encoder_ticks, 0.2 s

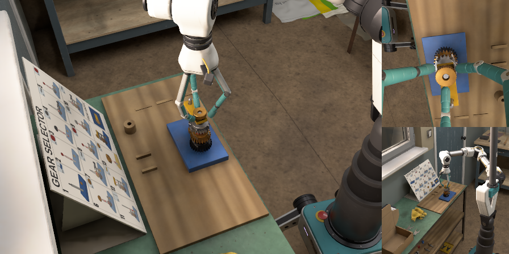R joints 112 35 -96 97 -76 92 -91, 510 -76 162, 0 0 -100, 88 -48 0, 37, tips 0 -25 199, 22 12 199, -21 13 200. Torso joints 289. Base. Camera 675 654 911, -13 -67 -73, -97 23 -4
3327,2451,953,3148,1187,3099,1018,37,0,-25,199,22,12,199,-21,13,200,289,0,0,2048

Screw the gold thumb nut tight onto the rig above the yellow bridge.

3302,2450,981,3146,1171,3116,624,37,0,-25,199,21,12,199,-21,13,200,292,0,0,2048
